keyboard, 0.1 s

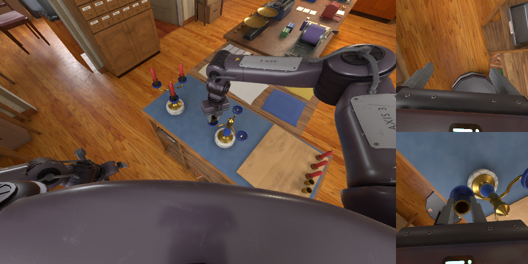R 74 565 386, 1 100 0, 95 -1 30, 30. L -375 620 143, -16 95 26, 86 0 51, 110. Base. Camera 1542, 0 88 48, 100 0 0

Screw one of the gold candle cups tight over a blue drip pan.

R> e12 x8
